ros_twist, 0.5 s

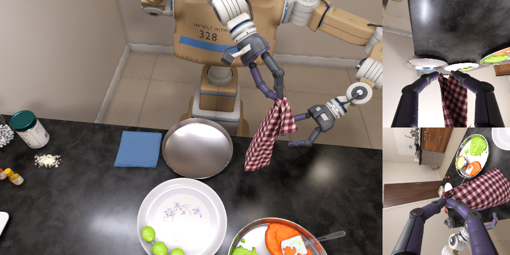R 556 129 387, 66 55 -51, -39 -33 -86, 0, tips 0 -7 146, 0 8 147. L 493 233 125, 33 -73 -60, 91 41 1, 28, tips 0 23 145, 0 -22 145. Camera 1024 -19 867, -58 -7 -81, -11 99 0

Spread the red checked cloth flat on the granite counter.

right_twist: {linear: {x: 0.001, y: 0.000, z: 0.000}, angular: {x: 0.00, y: 0.00, z: 0.00}}
right_gripper: {position: 0.000}
right_thumb: {thumb_x: 0.000, thumb_y: 0.000, thumb_z: 0.000}
right_index: {index_x: 0.000, index_y: 0.000, index_z: 0.000}
left_twist: {linear: {x: -0.029, y: -0.098, z: 0.011}, angular: {x: -0.16, y: -0.06, z: 0.37}}
left_gripper: {position: 0.032}
left_thumb: {thumb_x: 0.000, thumb_y: 0.014, thumb_z: 0.005}
left_index: {index_x: 0.000, index_y: -0.018, index_z: 0.005}
